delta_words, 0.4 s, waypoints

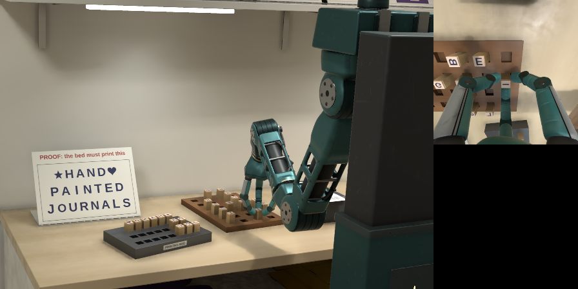R 145 606 1907, 0 100 0, -2 0 -100, 22, tips 0 -19 152, 17 10 152, -16 9 153. Base. Camera 649, 1 22 98, 100 -5 0

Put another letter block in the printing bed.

R up 1 close 19t500507497i491495496m509494495 B500500500
